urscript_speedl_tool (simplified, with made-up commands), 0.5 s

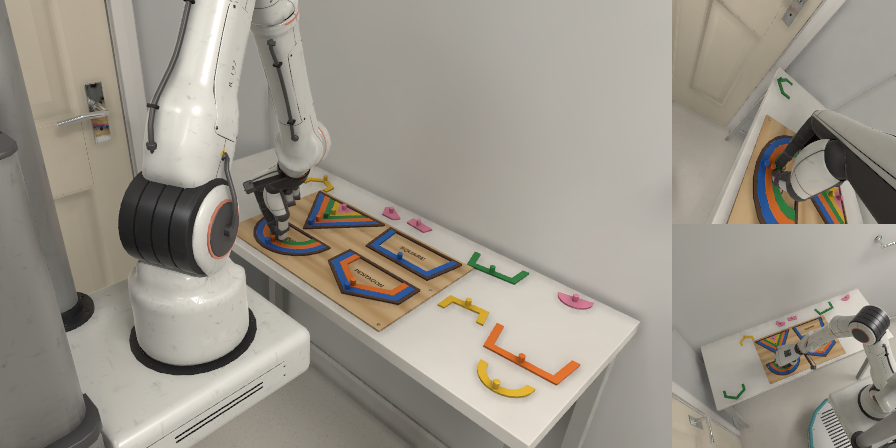R -108 657 1085, 11 99 7, -54 0 84, 0, tips 22 51 176, 23 78 178, 9 64 89, -14 61 80, -31 59 73. Base. Camera 690, 2 51 86, 100 -3 0

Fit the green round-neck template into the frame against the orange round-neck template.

speedl(in_tool([-0.001, 0.000, -0.002, 0.00, 0.00, 0.00]), a=5)
rq_move(245)
set_thumb([-0.004, -0.027, 0.006])
set_index([-0.004, 0.026, 0.006])
set_middle([0.000, 0.000, 0.000])
set_ring([0.000, 0.000, 0.000])
set_little([0.000, 0.000, 0.000])
set_base([0.000, 0.000, 0.000])
